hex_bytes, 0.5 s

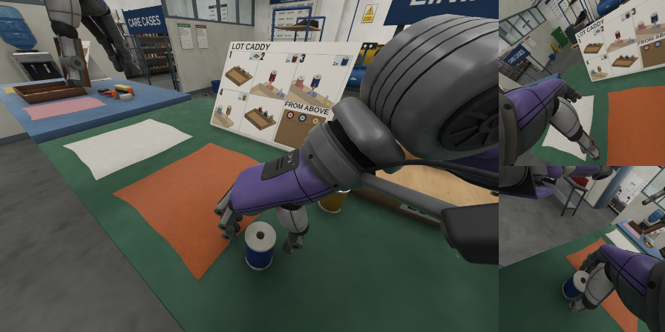R 15 219 124, 0 100 0, -97 0 24, 63, tips 15 8 125, 21 86 126, 4 86 125, -12 87 122. L -227 40 306, 0 100 0, -8 0 -100, 96, tips 15 12 123, 21 -106 124, 4 -106 125, -13 -107 122. Base. Camera 268, 0 60 80, 100 0 0

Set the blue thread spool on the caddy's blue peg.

8008008008008008007FA80186C8018007B1800800783800800783800800800800800800800000800800800800800800800800800800800800800800800
